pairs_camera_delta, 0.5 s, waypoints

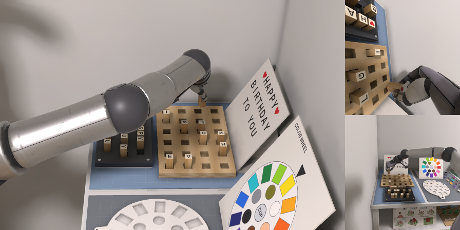R 75 -51 1474, 40 62 67, -36 -56 74, 6, tips 12 26 104, 13 51 105, 5 37 56, -8 35 50. Base. Camera 927, 4 -80 -60

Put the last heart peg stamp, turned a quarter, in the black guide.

position x=-97 y=+53 z=-79 rotation rx=+1.8 ry=-37.5 rz=-27.4 grip=-6 thumb thumb_x=+0 thumb_y=+4 thumb_z=-1 index index_x=+0 index_y=-3 index_z=-1 middle middle_x=+0 middle_y=+0 middle_z=+0 ring ring_x=+0 ring_y=+0 ring_z=+0 | base forward=+0 left=+0 turn_left=+0.0
